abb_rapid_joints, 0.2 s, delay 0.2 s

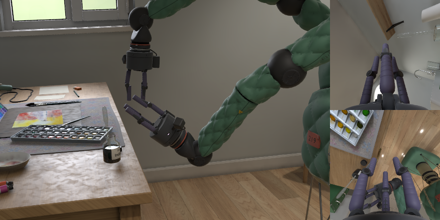R joints 3 45 7 65 -23 59 -134, 681 -247 136, 8 0 -100, -61 -79 -5, 44. L joints -12 72 50 29 -3 -98 -114, 726 -47 155, 77 0 64, 64 0 -77, 34. Torso joints 142. Camera 856 1098 420, -18 -95 -24, -98 20 -3
T_ROB_R: MoveAbsJ [3.0,44.7,6.7,65.5,-23.3,58.9,-134.4], vmax, fine, tool0;
T_ROB_R: g_MoveTo 44.4;
T_ROB_L: MoveAbsJ [-12.5,72.3,49.7,29.1,-2.6,-98.1,-113.7], vmax, fine, tool0;
T_ROB_L: g_MoveTo 34.1;
Set_torso [141.6];

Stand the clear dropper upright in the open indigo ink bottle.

T_ROB_R: MoveAbsJ [3.0,44.7,6.7,65.5,-23.4,58.9,-134.4], vmax, fine, tool0;
T_ROB_L: MoveAbsJ [-10.6,55.0,62.0,40.3,-4.4,-104.7,-113.2], vmax, fine, tool0;
